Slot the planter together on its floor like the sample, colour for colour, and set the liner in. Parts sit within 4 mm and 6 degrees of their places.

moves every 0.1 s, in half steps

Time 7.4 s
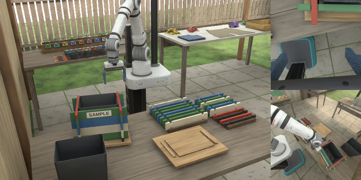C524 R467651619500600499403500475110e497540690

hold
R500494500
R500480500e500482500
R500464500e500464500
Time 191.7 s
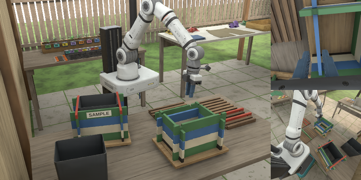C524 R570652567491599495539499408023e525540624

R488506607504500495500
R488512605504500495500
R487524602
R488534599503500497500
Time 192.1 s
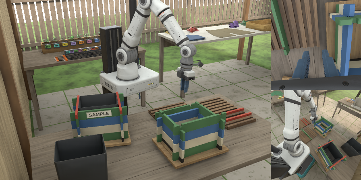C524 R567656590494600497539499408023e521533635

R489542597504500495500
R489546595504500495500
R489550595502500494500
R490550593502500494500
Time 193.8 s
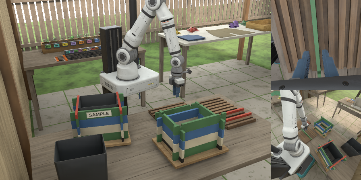C524 R563683624501600500538500408023e533537641

R500582500
R502582499
R500576500
R500562500
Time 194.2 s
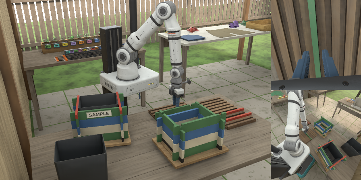C524 R563698624501600500538500408023e547550633

R500548500
R500530500
R500516500
R500506500
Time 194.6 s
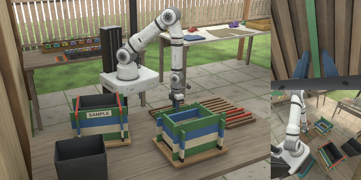C524 R563707624501600500538499408023e552556630

hold
hold
R500498500500500500477
hold
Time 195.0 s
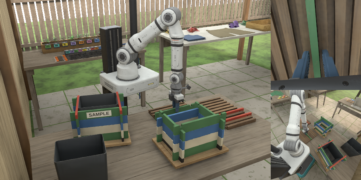C524 R563708624501600500538499408021e552557630

hold
hold
hold
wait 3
R500488500
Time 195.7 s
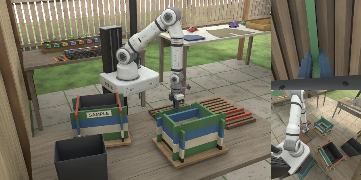C524 R563708624501600500538499408011e552557630

R500474500
R498450501
R498428499
R500412494
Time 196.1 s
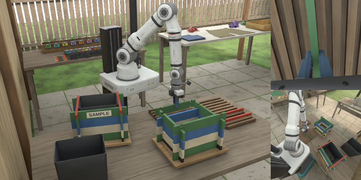C524 R563698624501600500538499408011e545548634

R499406483
R497410466
R498418449
R499426431
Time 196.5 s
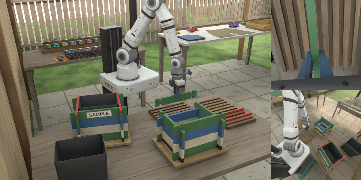C524 R563679617501600500538499408011e529536639

R497432422
R497434418
R495434415
R495434415
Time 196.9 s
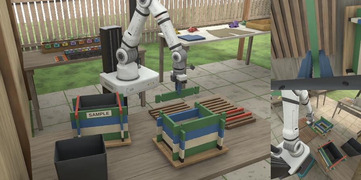C524 R562666602501600500538500408011e519532637

R497434418
R497436418
R497438416
R496448412
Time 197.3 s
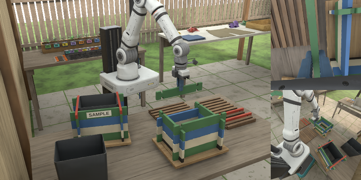C524 R561652584501600500539500408011e514531635

R496462407
R496476412
R497486422
R497492445
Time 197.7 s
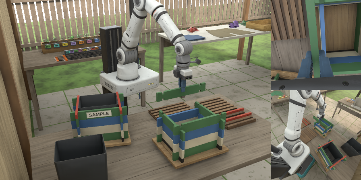C524 R561645565501600500539500408011e515534627

R497496466
R499496483
hold
hold
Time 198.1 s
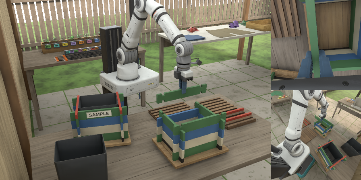C524 R560644559501600500538499408011e515536624

hold
R502508501
R502520501
R500536500
R500548500
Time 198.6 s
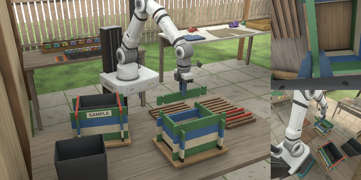C524 R561648559501600500538499408011e516537622

R499554502
R499554502
R500544500
R500534500
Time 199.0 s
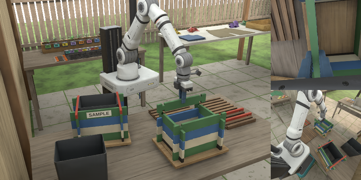C524 R561659559501600500538499408011e519541618

R500528500
R499526502
R500522500
R500518500
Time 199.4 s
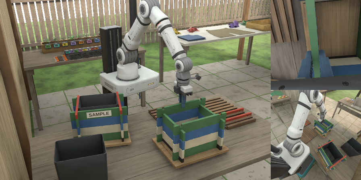C524 R561665559501600500538499408011e521543615

R500512500
R500506500
hold
R500504500
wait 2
R500500500
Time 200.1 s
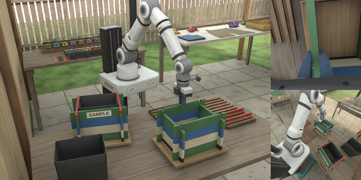C524 R561666559501600500538499408011e522544615

hold
hold
hold
R500500500500500500512
hold
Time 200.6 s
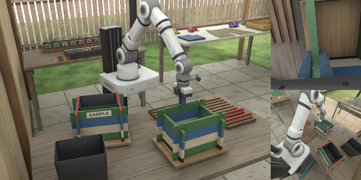C524 R561666559501600500538499408011e522544615

hold
hold
R500496500
R500486500
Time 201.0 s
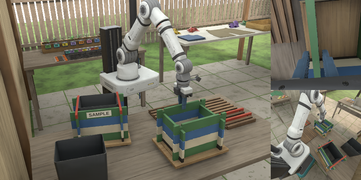C524 R561666559501600500538499408023e522544615

R501472502
R503450503
R513438506
R531440515
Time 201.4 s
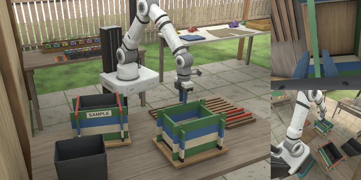C524 R562657559501600499538499408023e519540619

R554456524
R578478533
R590496541
R598504543
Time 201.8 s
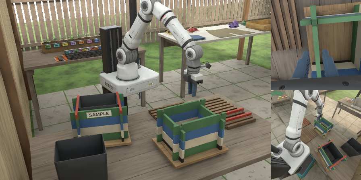C524 R577651566501600500538499408023e525540624

R600506543
R599508545
R598514543
R594522542
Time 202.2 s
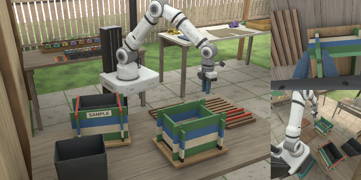C524 R595653575500600500538499408023e536545626

R592532541
R590542541
R588550540
R587554538
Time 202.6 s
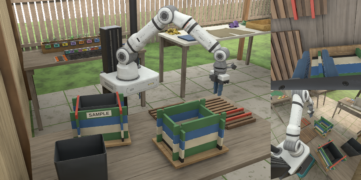C524 R617662585500600500538500408023e549555627

R587554538
R585554537
R585552539
R586552540
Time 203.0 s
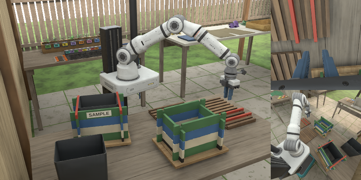C524 R633672592500600500538500408023e562570629

R583552536
R576548532
R561538528
R540524520
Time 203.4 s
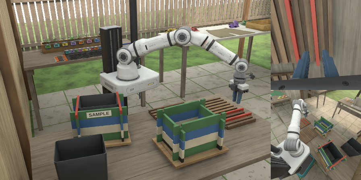C524 R652683600500600500538500408023e573586632

R522512511
R510504503
hold
R500500500
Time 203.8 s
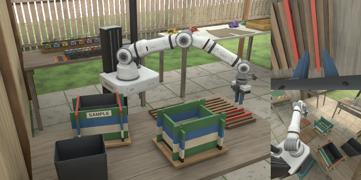C524 R655685602501600500538500408023e574590633

hold
R500502500
R500512500
R500530500
R500552500
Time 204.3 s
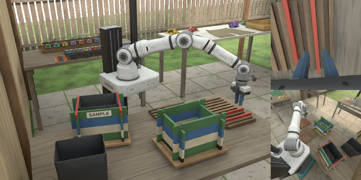C524 R655688602501600500538500408023e575592633

R500568500
R500578500500502500500
R500578500
R500568500
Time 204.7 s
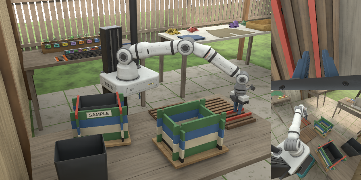C524 R655702602500600500538500407023e577603632

R500548500
R499528502
R500512500
hold
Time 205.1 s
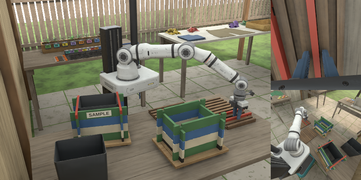C524 R655711602501600500538500407023e578608631

R498500499
R499500502500500500477
hold
R500500500
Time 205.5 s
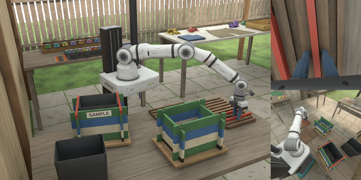C524 R655711602501600500538500407019e578608631

hold
hold
hold
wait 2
R500486500
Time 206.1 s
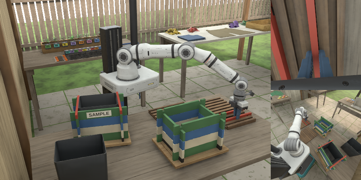C524 R655711601501600500538500407011e578608631

R500472500
R498448499
R494428498
R488410492500504500500
